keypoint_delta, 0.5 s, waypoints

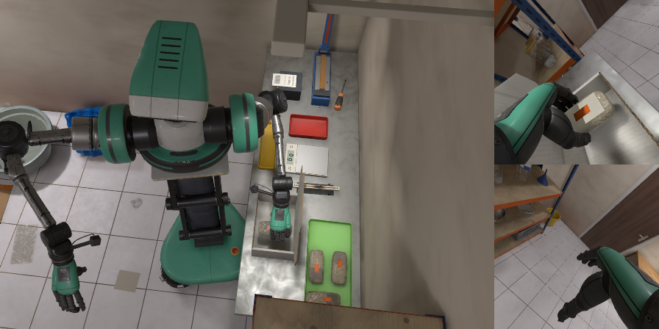R -505 1322 303, 0 100 0, 10 0 -99, 96, tips 15 -12 123, 21 106 124, 4 106 125, -13 107 122, -28 104 102. L 107 1574 581, 6 100 -3, 12 2 99, 50, tips 15 -8 125, 21 -73 125, 3 -72 126, -12 -72 121, -28 -69 109. Base. Camera 1687, 0 87 49, 100 0 0

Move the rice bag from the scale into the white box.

R500500499 L500582500501499485506499515t500487500i500507499m501504499r500501500l500500500 B500500500
